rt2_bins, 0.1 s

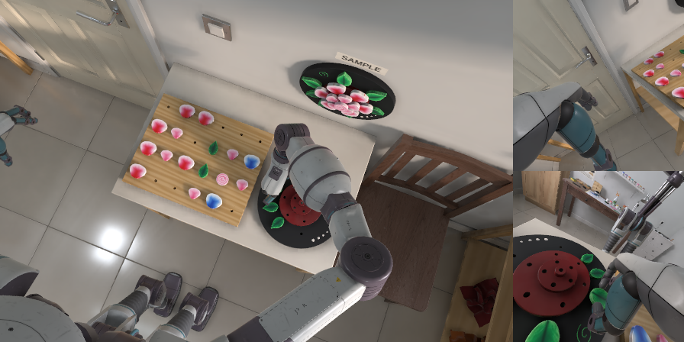R 561 -237 32, 1 -3 -100, -98 20 -1, 21, tips 24 29 134, 25 85 136, 9 56 78. L 379 521 235, 1 0 -100, -100 0 -1, 119, tips 22 14 152, 30 -130 154, 6 -130 154. Base. Camera 288 -267 1412, 21 8 -97, 36 -93 0

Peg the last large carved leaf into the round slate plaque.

0 128 128 126 128 128 128 243 128 128 128 128 128 128 128 128 128 128 128 128 128 128 128 0 128 128 128 128 128 128 128 128 128 128 128 128
